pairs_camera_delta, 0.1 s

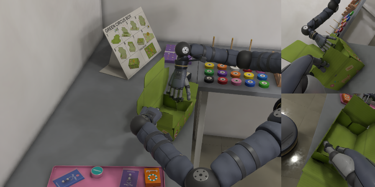R 204 11 1662, 22 70 68, -43 69 -58, 0, tips 64 96 79, 23 80 105, 5 85 110, -13 79 106, -32 68 91. L 45 131 1392, -9 48 87, -47 75 -46, 79, tips 15 -1 125, 23 -99 126, 6 -91 126, -10 -41 66, -22 -39 60. Base. Camera 962, 1 -84 -54

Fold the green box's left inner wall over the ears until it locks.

R: position x=+2 y=+9 z=+10 rotation rx=+1.4 ry=+1.1 rz=-1.6 index index_x=+1 index_y=+2 index_z=+2 middle middle_x=+0 middle_y=+0 middle_z=+1 ring ring_x=-3 ring_y=+4 ring_z=+2 little little_x=+0 little_y=+1 little_z=+0 | L: position x=+12 y=-13 z=+27 rotation rx=+3.9 ry=+2.4 rz=-1.0 grip=-3 thumb thumb_x=+0 thumb_y=-3 thumb_z=+0 index index_x=+0 index_y=-5 index_z=-1 middle middle_x=+0 middle_y=+5 middle_z=+0 ring ring_x=+0 ring_y=+0 ring_z=+0 little little_x=+0 little_y=+0 little_z=+0 | base forward=+0 left=+0 turn_left=+0.0
